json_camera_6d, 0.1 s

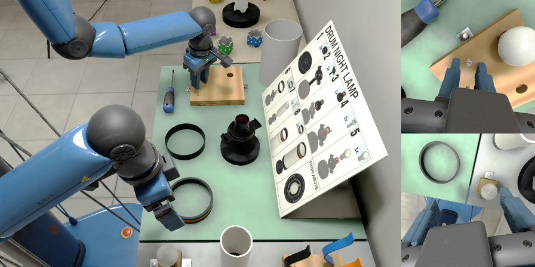R -64 123 610, 21 55 81, 37 72 -59, 94. L -3 -164 1030, -3 56 83, 71 -57 42, 26. Base. Camera 1554, -5 -62 -78
{"right": {"position": [-0.064, 0.123, 0.610], "rotation": [0.907, -0.418, 0.053, 0.366, 0.720, -0.589], "gripper": 0.094}, "left": {"position": [-0.003, -0.164, 1.030], "rotation": [-0.707, -0.594, 0.383, 0.706, -0.573, 0.415], "gripper": 0.026}, "base": [0.000, 0.000, 0.000]}

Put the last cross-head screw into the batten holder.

{"right": {"position": [-0.064, 0.123, 0.610], "rotation": [0.907, -0.418, 0.053, 0.366, 0.720, -0.589], "gripper": 0.094}, "left": {"position": [-0.003, -0.161, 1.035], "rotation": [-0.701, -0.599, 0.386, 0.712, -0.569, 0.411], "gripper": 0.000}, "base": [0.000, 0.000, 0.000]}
